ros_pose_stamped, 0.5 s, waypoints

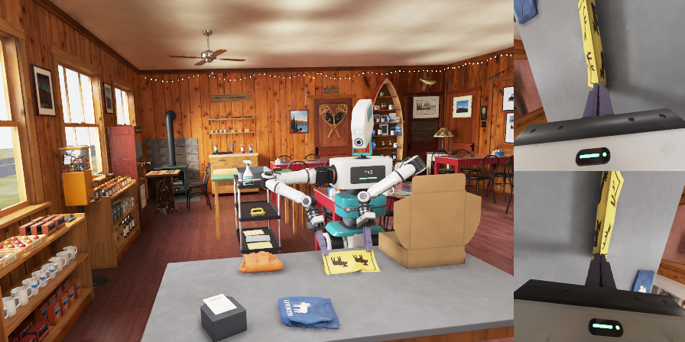R 451 -351 71, 51 14 -85, 86 0 51, 2. L 450 -139 71, 51 -14 -85, -86 0 -51, 2. Base. Camera 1912 -830 672, -98 12 -13, 12 99 -4
right_pose: {position: {x: 0.4512, y: -0.3514, z: 0.0713}, orientation: {x: 0.667, y: 0.693, z: 0.234, w: 0.140}}
right_gripper: {position: 0.0020}
left_pose: {position: {x: 0.4496, y: -0.1390, z: 0.0709}, orientation: {x: -0.668, y: 0.693, z: -0.235, w: 0.139}}
left_gripper: {position: 0.0018}
base: {forward: 0.0000, left: 0.0000, turn_left: 0.000}

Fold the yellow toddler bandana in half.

right_pose: {position: {x: 0.4208, y: -0.3527, z: 0.0413}, orientation: {x: 0.663, y: 0.695, z: 0.240, w: 0.144}}
right_gripper: {position: 0.0051}
left_pose: {position: {x: 0.4192, y: -0.1403, z: 0.0409}, orientation: {x: -0.664, y: 0.693, z: -0.239, w: 0.148}}
left_gripper: {position: 0.0000}
